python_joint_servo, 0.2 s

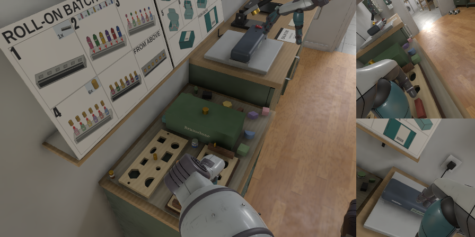R joints 93 74 -94 121 45 -56 63, 632 -346 283, 4 0 -100, 100 -2 4, 119, tips 21 -14 152, 30 130 154, 6 130 155. L joints 39 61 -48 98 98 -54 -68, 545 313 62, 1 -5 -100, -17 98 -5, 33, tips 22 -19 153, 22 -91 154, 9 -56 78. Torso joints 535. Camera 357 695 783, 45 -55 -70, -79 -62 -2
right.servo_j([1.632, 1.298, -1.649, 2.114, 0.782, -0.977, 1.097])
right.gripper.move(0.119)
right.move_thumb(0.021, -0.014, 0.152)
right.move_index(0.030, 0.130, 0.154)
right.move_middle(0.006, 0.130, 0.155)
left.servo_j([0.676, 1.070, -0.830, 1.706, 1.714, -0.948, -1.183])
left.gripper.move(0.033)
left.move_thumb(0.022, -0.019, 0.153)
left.move_index(0.022, -0.091, 0.154)
left.move_middle(0.009, -0.056, 0.078)
torso.move(0.535)

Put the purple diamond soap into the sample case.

right.servo_j([1.631, 1.298, -1.649, 2.113, 0.783, -0.976, 1.097])
left.servo_j([0.701, 1.081, -0.832, 1.768, 1.677, -0.940, -1.076])
left.gripper.move(0.030)
left.move_thumb(0.022, -0.023, 0.153)
left.move_index(0.022, -0.092, 0.154)
left.move_middle(0.009, -0.055, 0.085)
